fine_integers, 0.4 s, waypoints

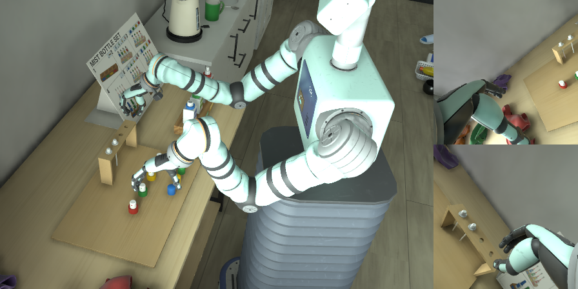R 567 -216 991, 1 -1 -100, 99 -14 1, 21, tips 12 23 105, 21 56 105, 5 56 105. L 455 214 1104, 0 0 -100, -100 0 0, 81, tips 13 10 103, 18 -89 104, 3 -89 105. Base. Camera 390 990 1926, -7 -75 -66, -100 2 7
56652,-21575,99068,23625,20553,-17,2114,1213,2251,10453,2052,5619,10521,550,5630,10508,45474,21437,110356,-22215,22211,45,8060,1277,1030,10332,1780,-8899,10427,346,-8948,10526,0,0,0

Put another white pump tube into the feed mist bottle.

61749,-15107,96716,22720,21632,2,2173,1221,2267,10456,2054,5607,10525,552,5635,10506,45492,21525,110308,-22221,22209,33,8060,1277,1030,10332,1780,-8900,10427,346,-8948,10526,-28,-78,-1
